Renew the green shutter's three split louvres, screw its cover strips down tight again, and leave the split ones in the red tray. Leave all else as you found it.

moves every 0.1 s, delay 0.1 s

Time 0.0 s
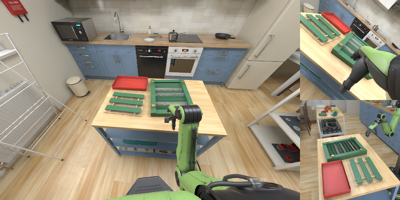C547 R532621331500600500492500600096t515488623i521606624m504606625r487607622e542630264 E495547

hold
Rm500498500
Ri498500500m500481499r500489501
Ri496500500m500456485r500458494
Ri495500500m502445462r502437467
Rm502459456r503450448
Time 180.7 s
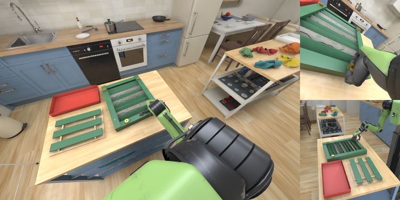C552 R501648345500600500480500598011t517529606i518565608m507545564r490542557e556628275 E465552

Rt500496500i500504500
Rt499495500i499506500m500500501r500500501
Rt499494500i499508500m500499505r500499504
Ri499508500m500499507r500499505
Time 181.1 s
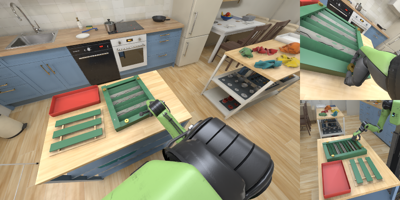C552 R501648345500600500480500598019t517524606i517570608m507544565r490542558e556628275 E465552

Ri499504500m500499507r500499506
Ri500500499m500500505r500499505
Ri500498500
hold
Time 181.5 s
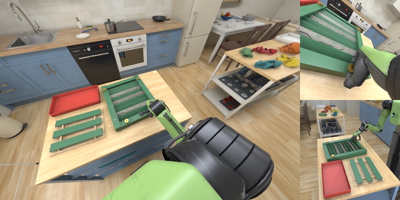C552 R501648345500600500480500598024t516520606i516575607m507543573r490540565e556628275 E465552

hold
hold
R500493500
R500486499500501500500m500500501
R499478500500502500500
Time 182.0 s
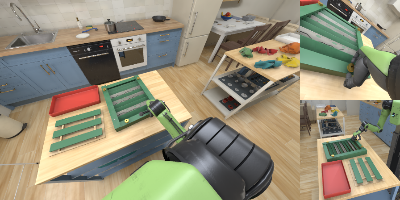C552 R501646345500600500480500598024t516520606i516574608m507543574r490540566e556628276 E465552

R499476500500502500500
R500483500
R500494500500501500500
hold
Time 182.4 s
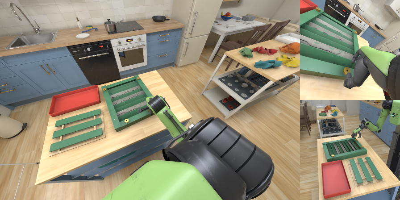C552 R501639345500600501483499599023t516520606i516574608m506543575r490540566e554628279 E465552

R500500500
hold
B500500508
B500500523
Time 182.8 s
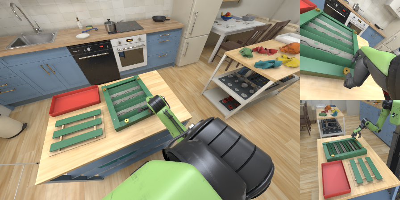C552 R501639345500600501483499599023t516520606i516574608m506543575r490540566e554628279 E465552

B500500541
B500500556
R498500500 B500500566
B500500571
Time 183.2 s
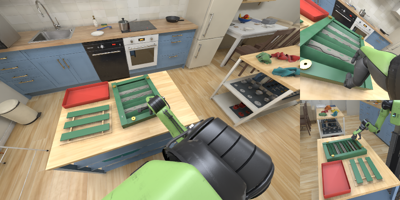C552 R501639345500600500483500599023t516520606i516574608m506543575r490540566e554628279 E465552

B500500571
B500500566
B500500557
B500500544
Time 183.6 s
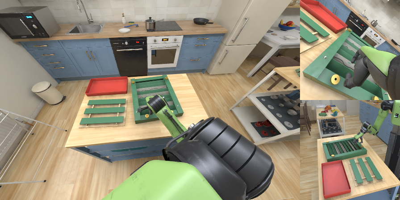C552 R501639345500600500483500599023t516520606i516574608m506543575r490540566e554628279 E465552

R501500500 B500500528
B500500512
hold
hold
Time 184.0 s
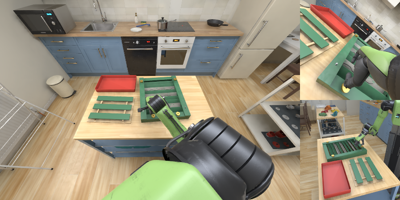C552 R501639345500600501483499599023t516520606i516574608m506543575r490540566e554628279 E465552

R505498508501503499500 B500500500
R512495518501506497500
R520492529502510496500
R526489538502514495500
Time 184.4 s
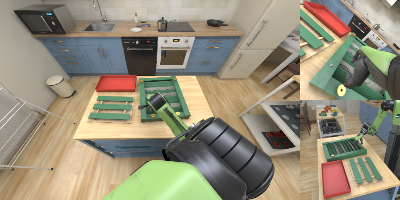C552 R505637352504600502491498600023t516520606i516574608m506543575r490540566e557625286 E465552

R529488542502516495500
R531487544503517496500
R531487544503517496500
R532487544502517496500
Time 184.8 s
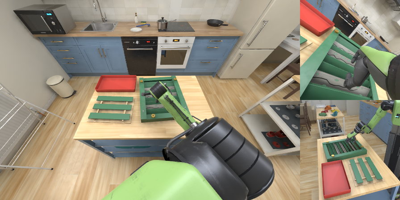C552 R518632370510599503515495599023t516520606i516574608m506543575r490540566e560618300 E465552

R532487544501517497500
R532487544501517498500
R532487544501516499500
R533487544501515499500
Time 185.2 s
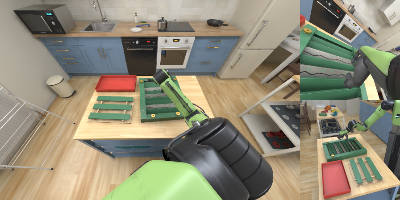C552 R530627388514599501539494592023t516520606i516574608m506543575r490540566e559609313 E465552

R533487544500515500500
R533487544500514502500
R532487543501513503500
R531488541501512504500
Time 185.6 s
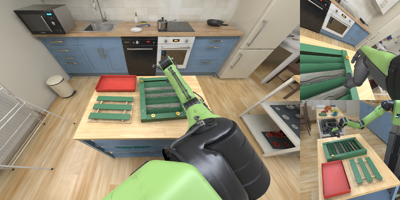C552 R544622407511599498557496582023t516520606i516574608m506543575r490540566e556599324 E465552

R530489539502510505500
R528489536502509506500
R524491530503507506500
R519492523503505505500
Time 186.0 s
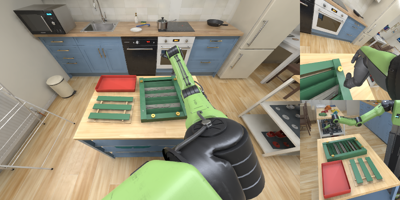C552 R555617422502600498568500573023t516520606i516574608m506543575r490540566e552587334 E465552

R510496513503503503500
hold
R500500500
hold
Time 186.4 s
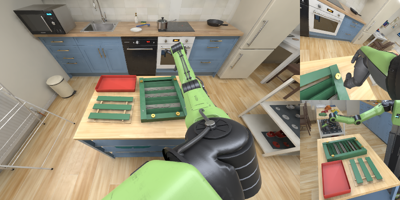C552 R558616425500600500570500571023t516520606i516574608m506543575r490540566e552584335 E465552

hold
R499505500e500505500
R499513500e500513500
R499522499e500520500
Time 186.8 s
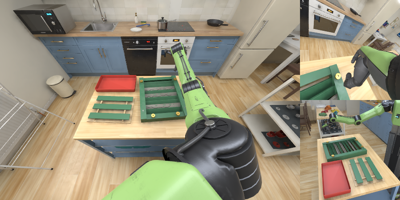C552 R558617425500600501570500571023t516520606i516574608m506543575r490540566e552585335 E465552

R500526500e500522499
R500524500e500521500
R500521500e500520500
R500518499e500520500
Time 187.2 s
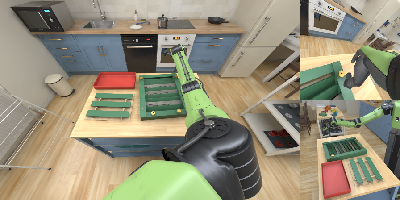C552 R558618425500600500570500571023t516520606i516574608m506543575r490540566e552585335 E465552

R500514499e500518501
R500507500e500512502
hold
hold
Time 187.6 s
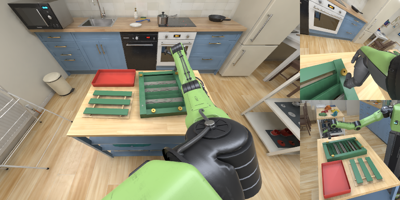C552 R558616425500600500570500571023t516520606i516574608m506543575r490540566e552584335 E465552

hold
hold
R499510500499499500500
R498520500
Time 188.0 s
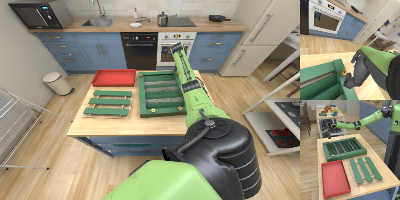C552 R558617425500600500570500572023t516520606i516574608m506543575r490540566e552585335 E465552

R498525499500499500500
R499523500
R500518500500499500500
R500513500500499500500
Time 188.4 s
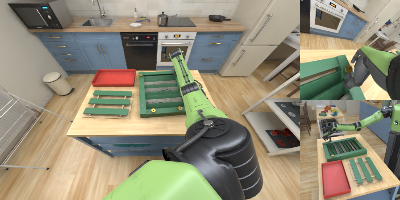C552 R557627425500600500569500573023t516520606i516574608m506543575r490540566e551587334 E465552

R500507500
hold
hold
Rt501504500i501496500
Rt501505500i501495500
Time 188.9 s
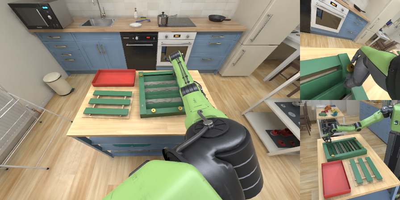C552 R557629425500600500568500573022t516521606i517573608m506543575r490540566e551588334 E465552

Ri501495500
Rt500503500i500495500
Ri500495500
Rt500502500i500495500
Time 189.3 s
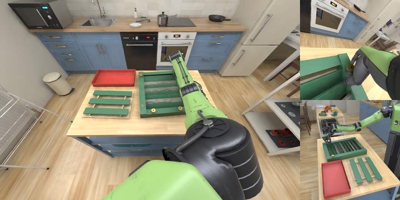C552 R557629425500600500568500573014t517526606i517566608m507543575r490540566e551588334 E465552

Rt500502500i500500499
Rt501503500i500501499
Rt500500499i500497499m500500499
Rt500502499i501494499m500500497r500501498
Rt500500499i501495499r500500497
Rm500500497r500500497
